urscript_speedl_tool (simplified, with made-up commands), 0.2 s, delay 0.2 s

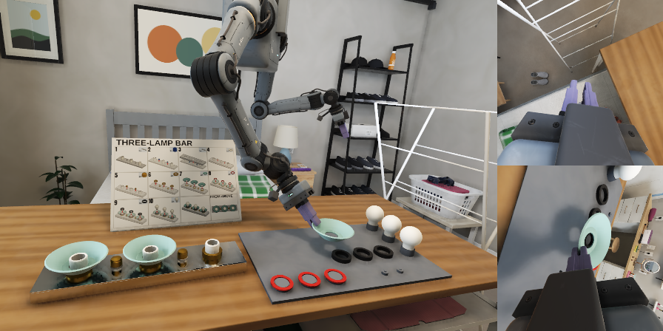R 228 368 778, 60 70 -39, 58 -71 -39, 4. L 507 176 1414, 49 87 1, -28 17 -94, 14. Base. Camera 446, 2 26 97, 100 -8 0

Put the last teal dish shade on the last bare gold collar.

right: speedl(in_tool([-0.267, -0.027, -0.078, 0.02, -0.69, 0.70]), a=5)
right: rq_move(255)
left: speedl(in_tool([0.000, 0.000, 0.000, 0.00, 0.00, 0.00]), a=5)
left: rq_move(217)
set_base([0.000, 0.000, 0.00])
